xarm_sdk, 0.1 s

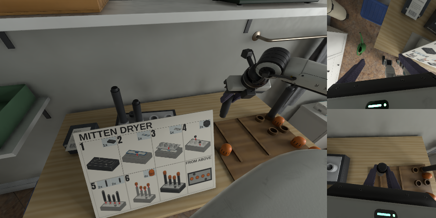R 397 -534 195, 43 -27 -86, -52 -85 0, 32. L 381 260 275, 0 0 -100, 20 -98 0, 128. Base. Head -32 42. Camera 141 -44 570, 63 -39 -67, -53 -85 0
right.set_servo_cartesian([397.1, -534.2, 195.0, 179.7, -30.8, -31.4])
right.set_gripper_position(214)
left.set_servo_cartesian([380.7, 259.5, 275.5, -179.9, 0.0, 11.4])
left.set_gripper_position(850)
base.move(0.0, 0.0, 0.0)
head.move(-32.0, 42.0)

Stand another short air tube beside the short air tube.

right.set_servo_cartesian([425.6, -488.5, 203.0, 180.3, -30.8, -30.7])
right.set_gripper_position(0)
left.set_servo_cartesian([380.7, 259.6, 275.3, -179.9, 0.1, 11.4])
base.move(-0.1, 0.0, 0.0)
